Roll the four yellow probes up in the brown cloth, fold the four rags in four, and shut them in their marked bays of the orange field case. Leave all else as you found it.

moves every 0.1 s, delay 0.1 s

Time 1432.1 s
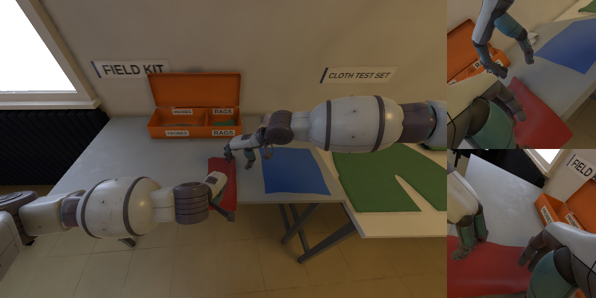C545 R515631359498600503415496552060t521518653i530598655m506598654e638540299 L494643329505599513473514405042t521473653i530411654m506411654e368598286 E500545

R503505467509511511500 L489502495513504496500t501500500
R504505468509511511500t500498500i500502500m500502500e525542458 L492503492513503495500t500501500
R504505468510512511500m500501500e521537460 L493503491513503494500m500499500
R504506468510512510500t500498500i500502500m500502500e517534462 L494505491514503494500
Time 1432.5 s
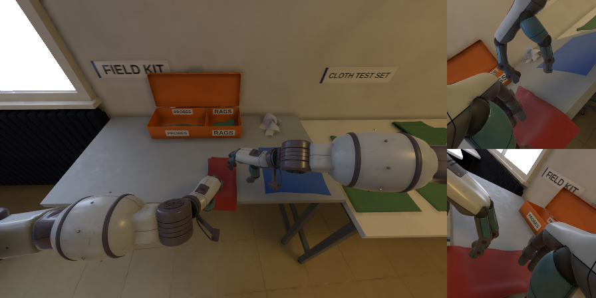C545 R516632346484597517426477563064t521516653i530600655m506600654e650556282 L490643327511595530468532411041t522473653i530411654m506411654e359598274 E500545

R503507468510511510500m500501500e514532464 L494506490514502494500t500501500i500499500
R502507470511511510500t500498500i500502500m500502500e510529467 L494504491514502494500
R501509470511511510500t500499500i500501500m500501500e506531470 L494505491513502494500t500502500i500498500m500499500
R497512470512510510500t500497500i500503500m500503500e501534475 L494506492513502495500t500501500
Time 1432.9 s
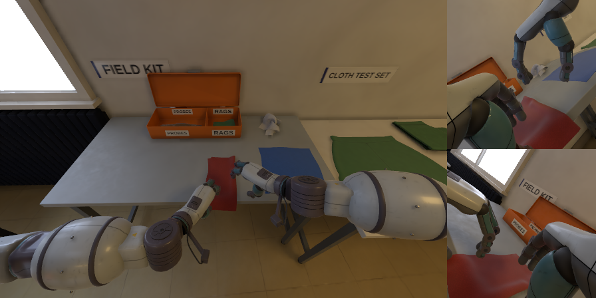C545 R518633334474590534442457569068t521514653i530602655m506602654e656568268 L488644324520586547468551420043t521474653i530410654m506410655e353600262 E500545

R493517471513509509500t500499500i500501500m500501500e496541479 L495508491513502494500t500501500m500499500
R490520473515508508500t500496500i500503500m500503500e491545481 L496509492514502494500t500503500i500497500m500497500
R489522473515508508500t500499500i500501500m500501500e487548482 L497513492514501494500t500501500i500499500m500499500
R489523474515507508500t500496500i500504500m500504500e484548483 L497515493514500494500t500504500i500496500m500496500
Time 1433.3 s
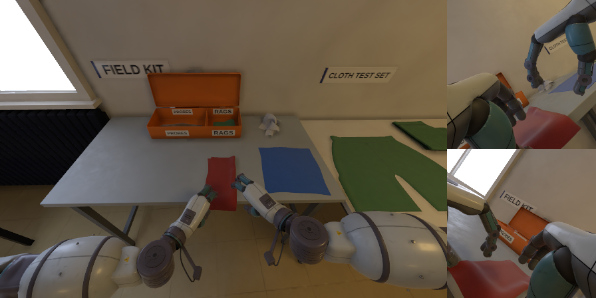C545 R515637324468579553458438567072t521512653i530604655m506604654e655583258 L486646321528574561469567432047t521476653i530408655m506408655e350602252 E500545

R488525477515507508500t500499500i500501500m500501500e481547486 L498517493514500493500t500501500i500499500m500499500
R488530487516505508500t500496500i500504500m500504500e477544491 L499518494514500493500t500504500i500496500m500496500
R488535499516504508500t500499500i500501500m500501500e475540497 L499519495513499493500t500501500i500499500m500499500
R489537507514502507500t500496500i500504500m500504500 L499521499512499494500t500504500i500496500m500496500
